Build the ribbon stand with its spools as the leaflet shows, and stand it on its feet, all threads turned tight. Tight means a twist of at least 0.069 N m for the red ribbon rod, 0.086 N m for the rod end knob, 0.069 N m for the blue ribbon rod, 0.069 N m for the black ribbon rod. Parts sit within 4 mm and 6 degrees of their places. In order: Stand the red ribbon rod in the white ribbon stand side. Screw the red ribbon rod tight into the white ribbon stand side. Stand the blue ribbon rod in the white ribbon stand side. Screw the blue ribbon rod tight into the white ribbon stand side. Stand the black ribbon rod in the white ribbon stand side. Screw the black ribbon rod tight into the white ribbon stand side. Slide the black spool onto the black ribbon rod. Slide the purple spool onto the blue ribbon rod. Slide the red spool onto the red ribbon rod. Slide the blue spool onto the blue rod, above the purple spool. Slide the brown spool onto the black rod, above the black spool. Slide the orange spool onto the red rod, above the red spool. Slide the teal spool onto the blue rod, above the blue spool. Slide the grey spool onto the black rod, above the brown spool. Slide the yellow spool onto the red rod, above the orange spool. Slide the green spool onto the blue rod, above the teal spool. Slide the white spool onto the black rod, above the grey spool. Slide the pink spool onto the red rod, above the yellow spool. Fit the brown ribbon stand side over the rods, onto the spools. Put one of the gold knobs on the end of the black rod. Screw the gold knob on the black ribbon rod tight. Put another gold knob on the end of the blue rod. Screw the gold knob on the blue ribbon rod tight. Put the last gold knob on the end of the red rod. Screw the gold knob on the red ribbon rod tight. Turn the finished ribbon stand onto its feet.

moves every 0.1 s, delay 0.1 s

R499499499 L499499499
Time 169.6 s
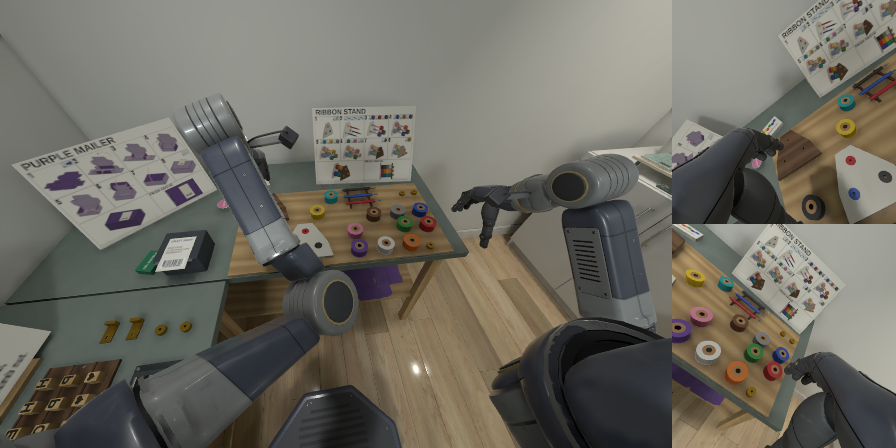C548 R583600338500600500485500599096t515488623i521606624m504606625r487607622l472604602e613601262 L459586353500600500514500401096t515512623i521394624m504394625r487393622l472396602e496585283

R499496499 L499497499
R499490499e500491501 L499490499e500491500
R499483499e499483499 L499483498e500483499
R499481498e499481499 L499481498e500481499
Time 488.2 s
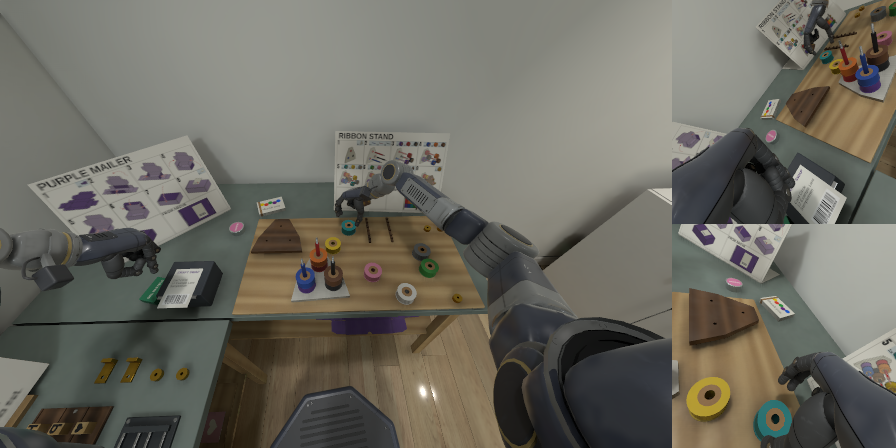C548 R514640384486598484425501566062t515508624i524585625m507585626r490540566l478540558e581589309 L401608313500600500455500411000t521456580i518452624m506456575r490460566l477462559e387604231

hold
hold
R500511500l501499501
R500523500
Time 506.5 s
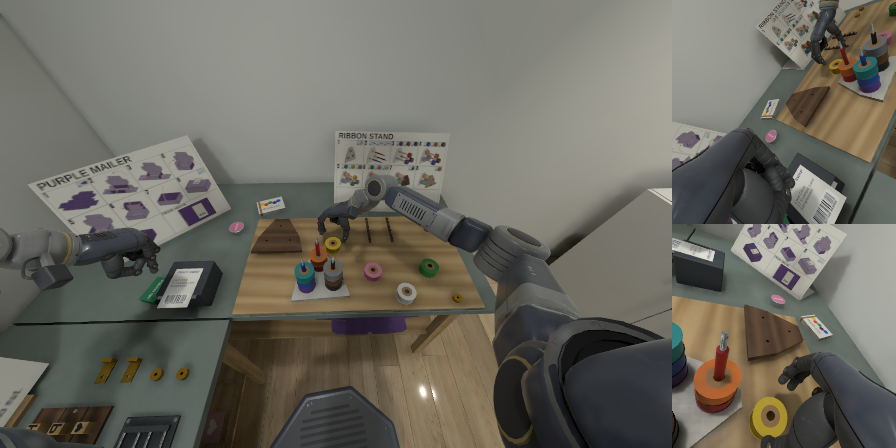C548 R500640364489598482415500553063t515508624i524585625m507586626r490541566l479539559e585589307 L401608313501600500455501411000t521456580i518452624m506456575r490460566l477462559e387604231

R499523501
R499526500
R500522500
R501512499
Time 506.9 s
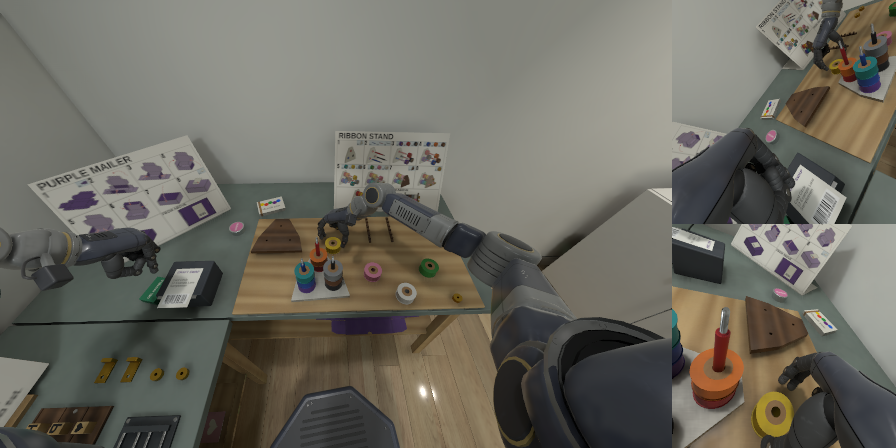C548 R500648365489598482415500553063t515508624i524585625m507586626r490541566l479539559e583593306 L401608313501600500455501411000t521456580i518452624m506456575r490460566l477462559e387604231

hold
hold
hold
Rt500504500i500495500m500496500
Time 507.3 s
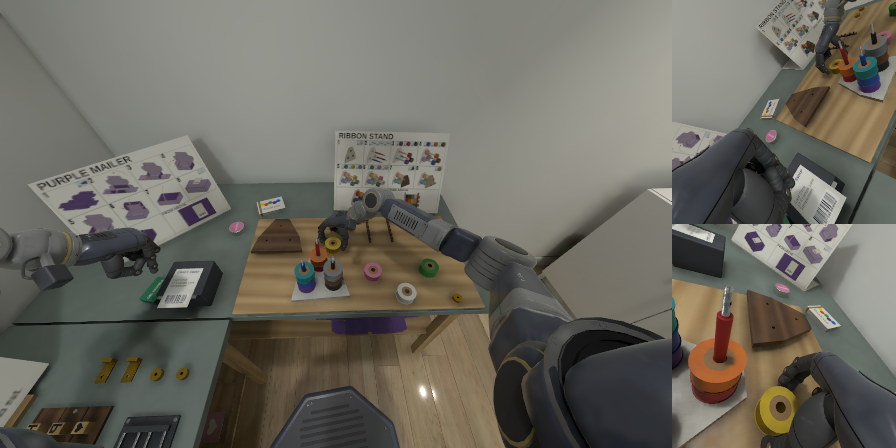C548 R500651365489598482415500553063t515508624i524585625m507586626r490541566l479539559e582595306 L401608313501600500455501411000t521456580i518452624m506456575r490460566l477462559e387604231

Rt500505500m500495500
Rt500505500i500495500m500495500
Rt500504500i500495500m500495500
Rt500504500i500495500m500495500
R500498499t500504500i500495500m500494500
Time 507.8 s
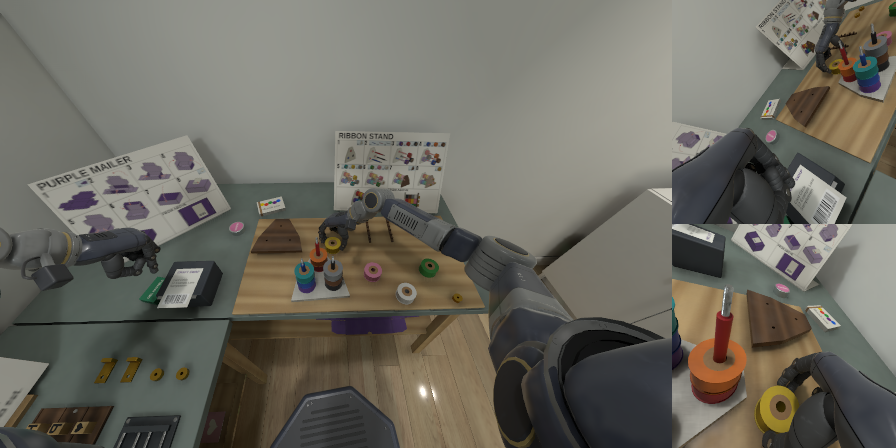C548 R500651365489598482415500553052t515513624i524580625m507580626r490541566l479539559e582595306 L401608313501600500455501411000t521456580i518452624m506456575r490460566l477462559e387604231

R500488499t500499500i499500500m500499500e502491504
R501476499t501505500i499499500m500498499
R501462499t501510499i499497500m500497499r500500498l500501498
R501451499t501513498i500495499m499495498r500500497l501500497
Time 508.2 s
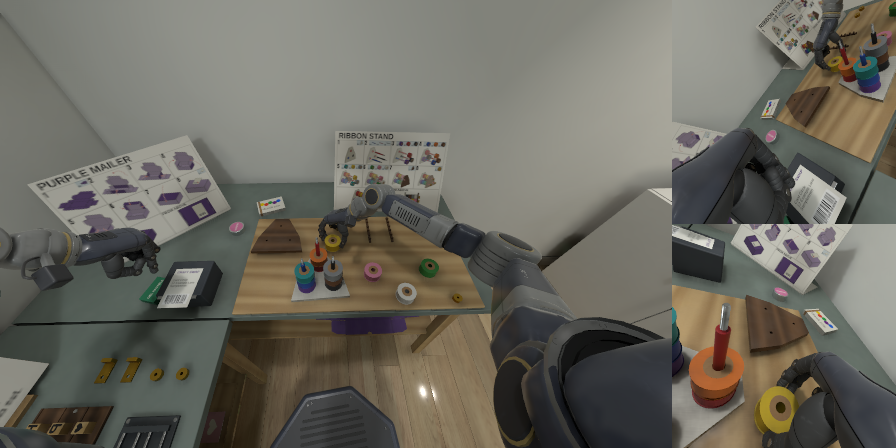C548 R500646364489598482415500553050t515513625i523578625m507577626r490541566l479539559e584592307 L401608313501600500455501411000t521456580i518452624m506456575r490460566l477462559e387604231

R500445498l501501497e506472508
R498445494t500512498i500493499m500493498r500500497l501501497e505470508
R491451482m500493499r500500497e505475505
R485460470l500500498e504482503
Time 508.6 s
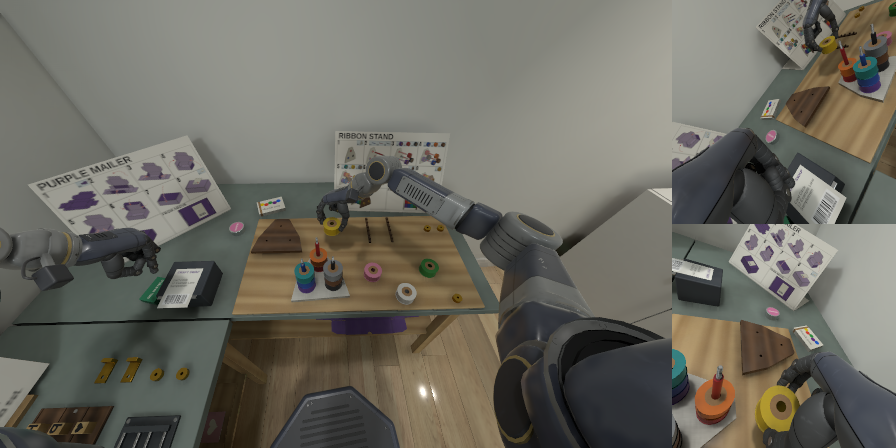C548 R499624364489598483415500553047t515515624i524577625m506577625r490541562l479540556e587581310 L401608313501600500455501411000t521456580i518452624m506456575r490460566l477462559e387604231

R480471463t500512499r500500497l500500498e502484503
R480481462
R486496472r500501497l500501498
R493507486
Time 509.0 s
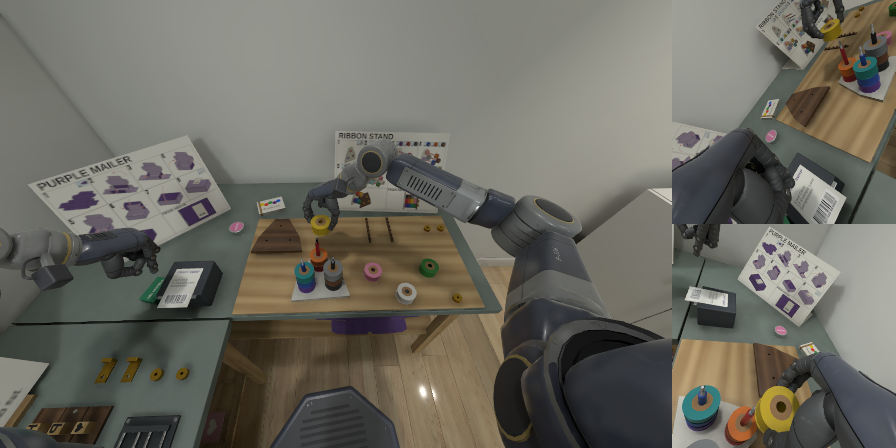C548 R492611351489598483415500553047t515515624i524577625m506577625r490541559l479540553e588573311 L401608313501600500455501411000t521456580i518452624m506456575r490460566l477462559e387604231

R498507495
Rr499501499l500501499
R501500499
hold
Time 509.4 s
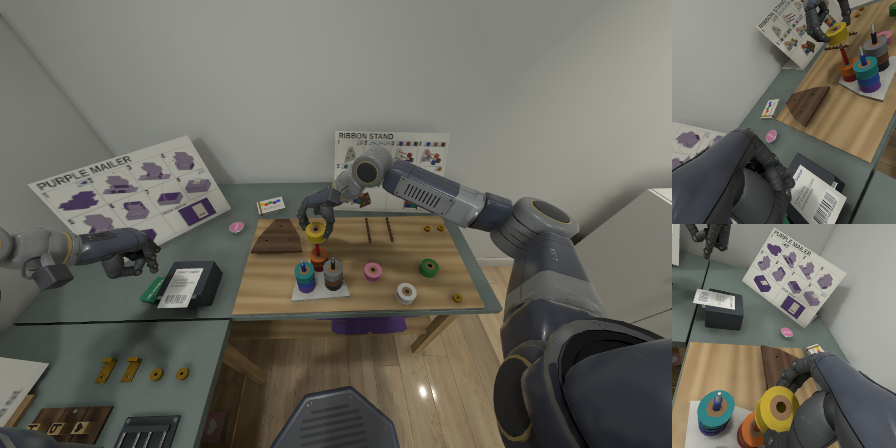C548 R489612346489598482415500553047t515515624i524576625m506577625r490542557l478541551e588574310 L401608313501600500455500411000t521456580i518452624m506456575r490460566l477462559e387604231

R501501499
R501507498
R501513498
R501515498
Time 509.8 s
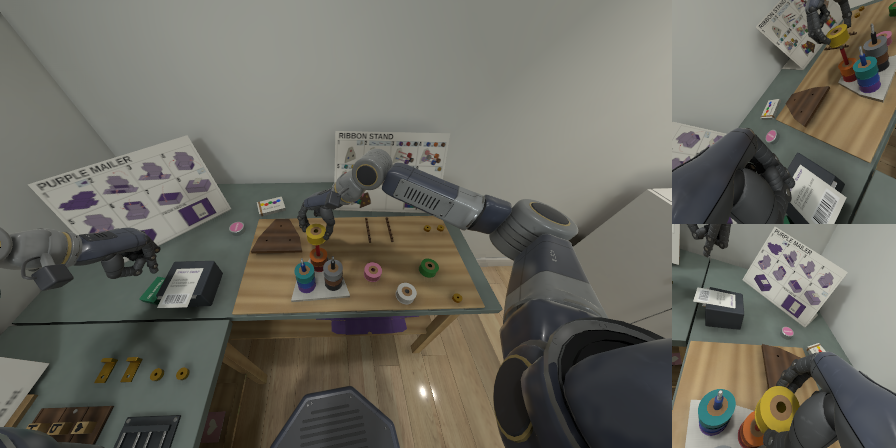C548 R489615345489598482415500553047t515515624i524576625m506577625r490542557l478542551e588575310 L401608313501600500455501411000t521456580i518452624m506456575r490460566l477462559e387604231

R501514499
R501511499
R501509499
R501505499
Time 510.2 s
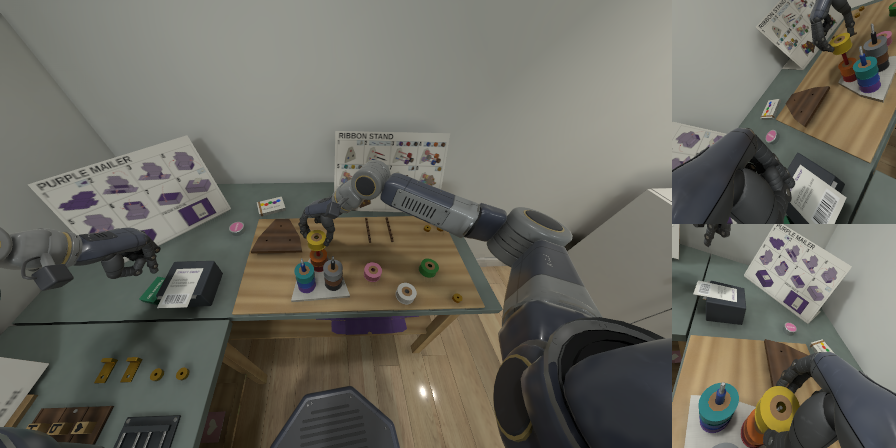C548 R489620345489598482415500553047t514515624i524576625m506577625r490542557l478542551e588579309 L401608313501600500455501411000t521456580i518452624m506456575r490460566l477462559e387604231

hold
hold
R501509499e499501500
R501518499
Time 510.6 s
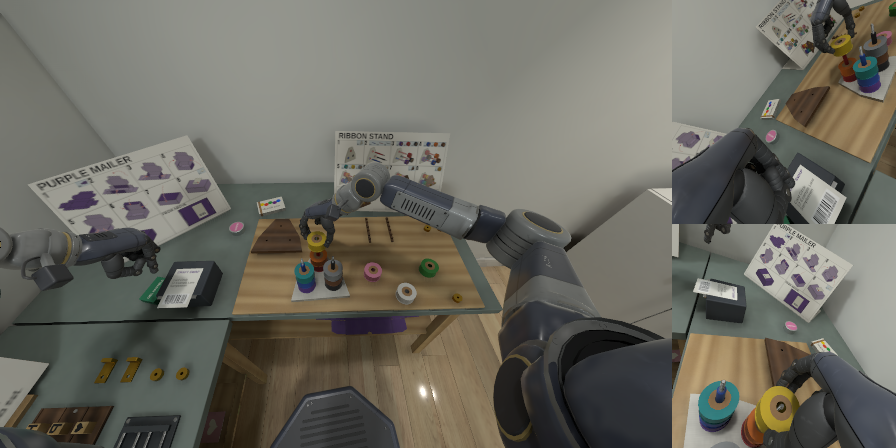C548 R489621345489598482415500553047t514515624i524576625m506577625r490542557l478542551e588580309 L401608313501600500455501411000t521456580i518452624m506456575r490460566l477462559e387604231

R501523499
R501523499
R501518499
R501512499
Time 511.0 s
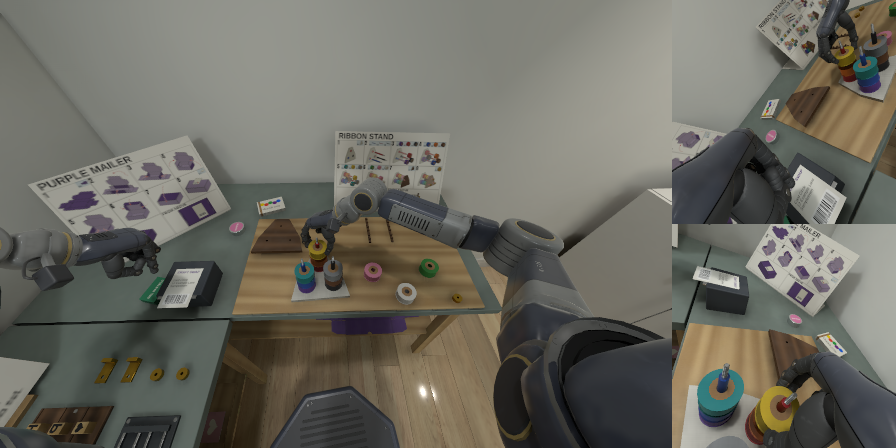C548 R489632345489598482415500553047t514515624i524576625m506577625r490542557l478542551e588584308 L401608313501600500455501411000t521456580i518452624m506456575r490460566l477462559e387604231

hold
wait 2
Rt501506500i499497500m500497500
Rt500499500i500499500m500499500
Rt500498500i500501500m500501500
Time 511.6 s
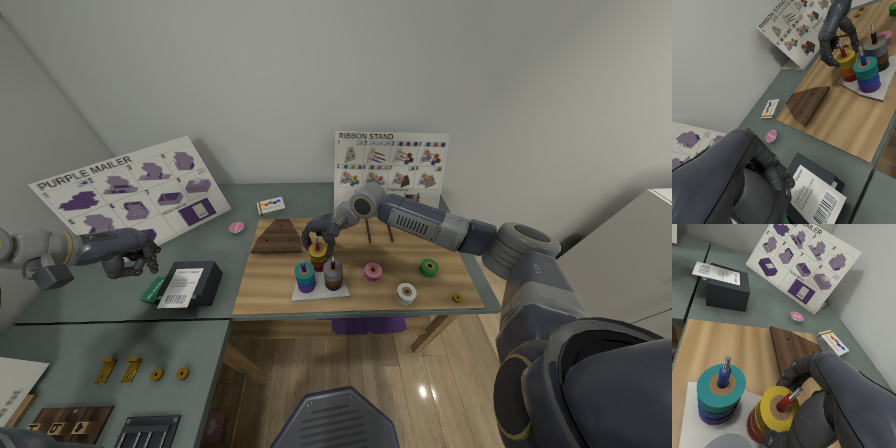C548 R489634345489598482415500553048t515514625i524577625m506577626r490542557l478542551e588586307 L401608313501600500455501411000t521456580i518452624m506456575r490460566l477462559e387604231

R500498499t500497500i500503500m500503500
R501486499t500497500i500504500m500504500
R502472499t500495500i500507500m500507500r500500502l500499501e503483505
R508458499t500496500r500499504l500500503
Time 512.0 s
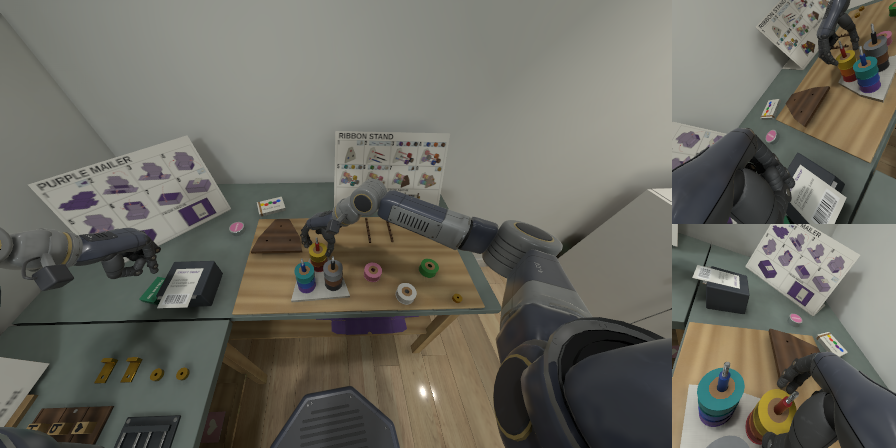C548 R489630345489598482415500553055t514511625i524580625m506581626r490542557l478542551e588585307 L401608313501600500455501411000t521456580i518452624m506456575r490460566l477462559e387604231

R518452498r500499503l501498505
R537470498t501500500r500499506l500499503e525489487
R553495497l501498504e534503474
R561512497r500499505e536513465
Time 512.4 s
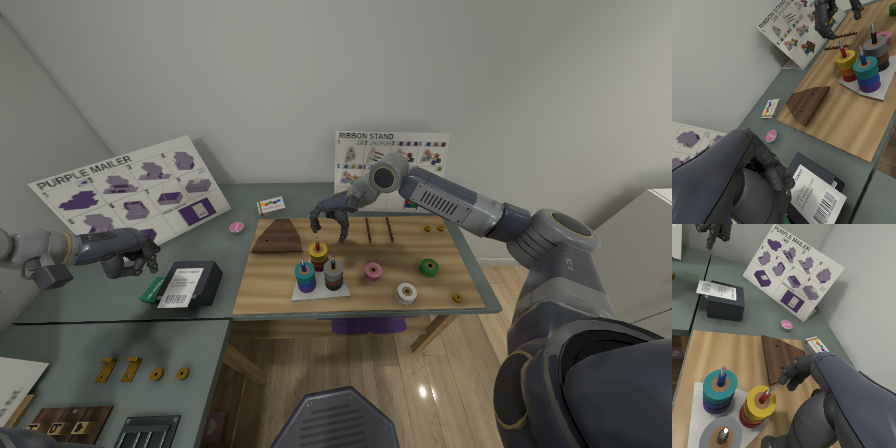C548 R501615345489598483415500553062t515508625i524585625m506585626r490541562l478540556e595577306 L401608313501600500455501411000t521456580i518452624m506456575r490460566l477462559e387604231

R561518497r500500502l501499503e532517462
R560520497r500500502e527516462
R559520497e522514463
R559520498l500500501e518513464
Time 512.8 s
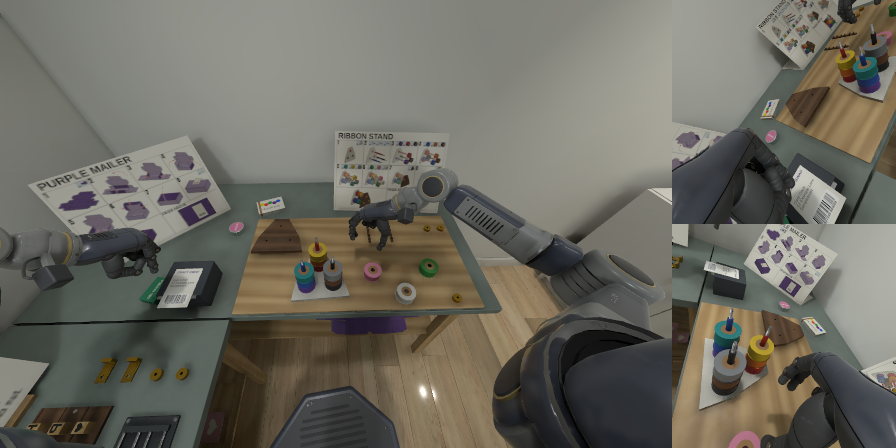C548 R527623344489598483415500553062t515508624i524585625m506585626r490540566l479539559e609584289 L401608313501600500455501411000t521456580i518452624m506456575r490460566l477462559e387604231

R559520498e514511467
R559520497e511509470
R559520497e508508474
R558519498e506506477
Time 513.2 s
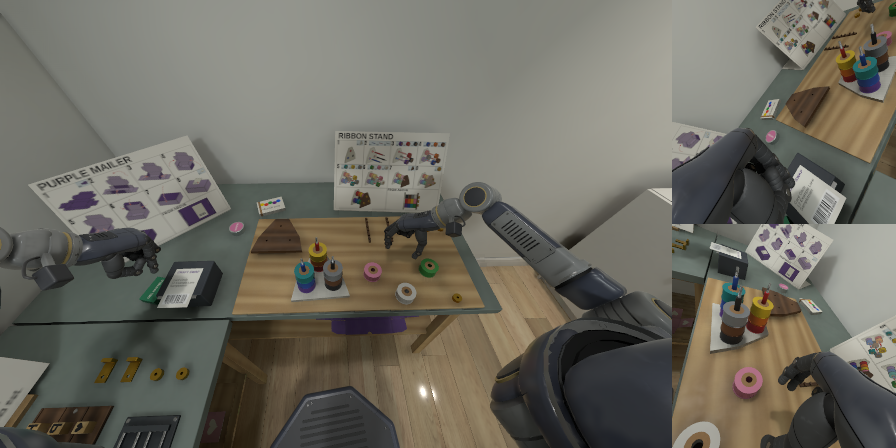C548 R550631343489598483415499553062t515508624i524585625m506585626r490540566l478539560e616589273 L401608313501600500455501411000t521456580i518452624m506456575r490460566l477462559e387604231

R554517498e504503484
R541513498
R527509498
R513504499
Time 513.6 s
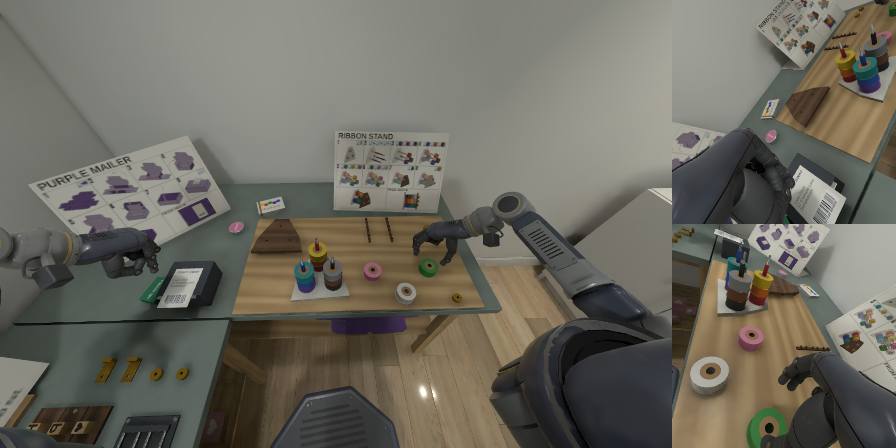C548 R574639342488598482415499553062t515508624i524585625m506585626r490540566l478539560e618591265 L401608313500600500455500411000t521456580i518452624m506456575r490460566l477462559e387604231

R504501499
R500499499
hold
hold
hold
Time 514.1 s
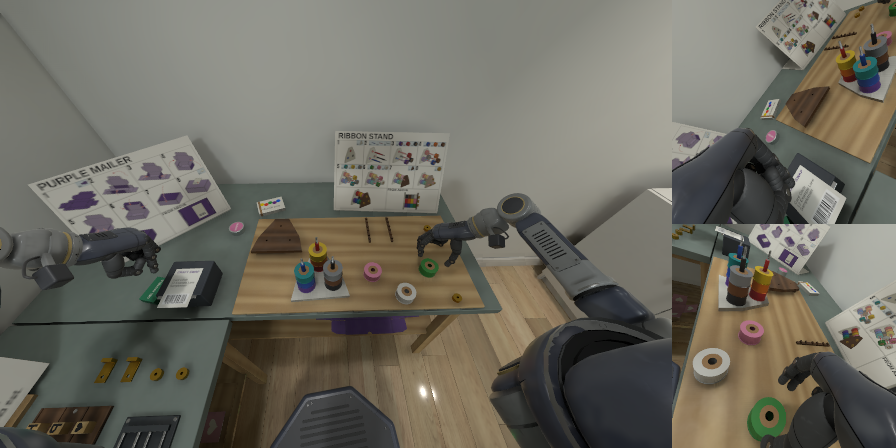C548 R576640342489598482415500553062t515508624i524585625m506585626r490540566l478539560e618592264 L401608313500600500455500411000t521456580i518452624m506456575r490460566l477462559e387604231

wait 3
R499512500
R498523500
R499526500
R500522500e496507501
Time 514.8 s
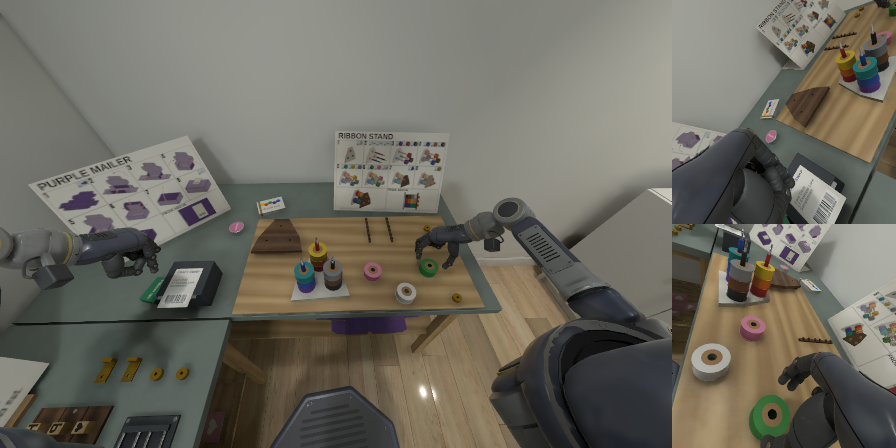C548 R576645342489598482415500553062t515508624i524585625m506585626r490540566l478539560e617594265 L401608313500600500455500411000t521456580i518452624m506456575r490460566l477462559e387604231

R500513499
hold
hold
hold
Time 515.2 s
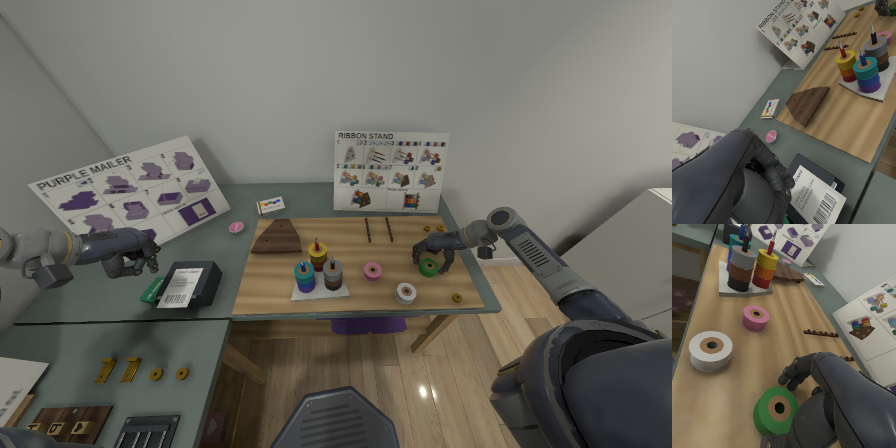C548 R576651342489598482415500553062t515508624i524585625m506585626r490540566l478539560e615596265 L401608313500600500455500411000t521456580i518452624m506456575r490460566l477462559e387604231

Rt500505500i500495500m500495500
hold
Ri500495500m500495500
Rt500504500i500495500m500494500
Rt500504500i500495500m500494500
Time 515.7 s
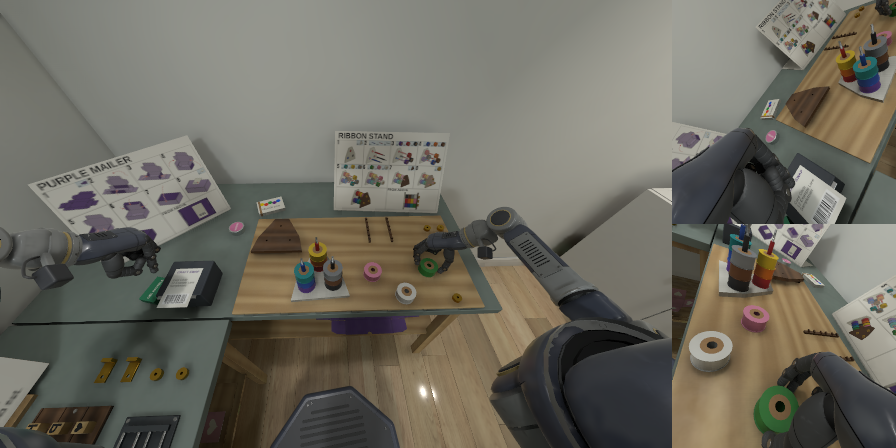C548 R576651342489598482415500553053t515512625i524580625m506581626r490540566l478539560e615596265 L401608313500600500455500411000t521456580i518452624m506456575r490460566l477462559e387604231

R500497499t500504500i500495500m500494500
R499487499t500501500i500499500m500499499
R496475499t500506500i499498500m500498499r500500499l500501499
R481467497500499500500t500511498i499496499m500496498r500500497l501500497
